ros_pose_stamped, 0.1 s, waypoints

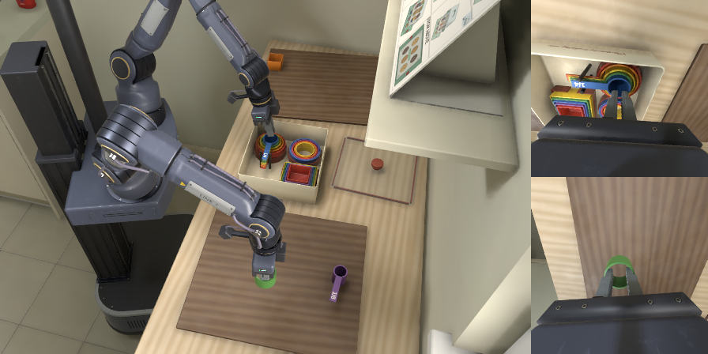R 407 -519 138, 0 0 -100, 20 98 0, 23. L 475 -2 95, 22 -7 -97, 30 95 0, 6. Base. Camera 350 -1082 1143, 7 65 -76, 100 -10 0
right_pose: {position: {x: 0.4072, y: -0.5190, z: 0.1378}, orientation: {x: 0.102, y: 0.995, z: -0.002, w: 0.002}}
right_gripper: {position: 0.0226}
left_pose: {position: {x: 0.4754, y: -0.0015, z: 0.0953}, orientation: {x: 0.150, y: 0.982, z: -0.019, w: 0.117}}
left_gripper: {position: 0.0064}
base: {forward: 0.0000, left: 0.0000, turn_left: 0.000}

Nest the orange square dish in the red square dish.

right_pose: {position: {x: 0.4243, y: -0.4702, z: 0.1387}, orientation: {x: 0.080, y: 0.997, z: -0.001, w: 0.001}}
right_gripper: {position: 0.0255}
left_pose: {position: {x: 0.4797, y: 0.0284, z: 0.1206}, orientation: {x: 0.150, y: 0.981, z: -0.019, w: 0.120}}
left_gripper: {position: 0.0174}
base: {forward: 0.0001, left: -0.0004, turn_left: 0.000}
